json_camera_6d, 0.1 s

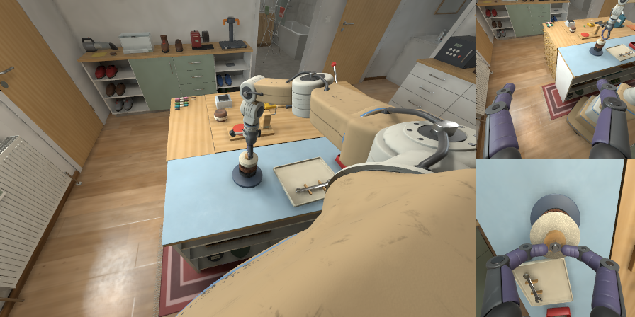R 51 -22 788, 0 67 74, -3 -74 67, 18, tips 0 -19 130, 0 16 131. L -546 282 60, 12 -29 95, 99 2 -12, 126, tips 0 75 146, 0 -74 147. Base. Head -42 48. Camera 1584, 1 -68 -74
{"right": {"position": [0.051, -0.022, 0.788], "rotation": [-1.000, 0.021, -0.023, -0.031, -0.739, 0.673], "gripper": 0.018, "thumb": [0.000, -0.019, 0.130], "index": [0.000, 0.016, 0.131]}, "left": {"position": [-0.546, 0.282, 0.060], "rotation": [-0.015, -0.958, -0.286, 0.993, 0.020, -0.120], "gripper": 0.126, "thumb": [0.000, 0.075, 0.146], "index": [0.000, -0.074, 0.147]}, "base": [0.000, 0.000, 0.000], "head": [-0.732, 0.846]}

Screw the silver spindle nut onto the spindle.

{"right": {"position": [0.051, -0.022, 0.788], "rotation": [-0.892, 0.332, -0.307, -0.452, -0.665, 0.595], "gripper": 0.026, "thumb": [0.000, -0.021, 0.130], "index": [0.000, 0.021, 0.131]}, "left": {"position": [-0.546, 0.282, 0.060], "rotation": [-0.016, -0.958, -0.286, 0.992, 0.020, -0.121], "gripper": 0.126, "thumb": [0.000, 0.075, 0.146], "index": [0.000, -0.074, 0.147]}, "base": [0.000, 0.000, 0.000], "head": [-0.731, 0.846]}
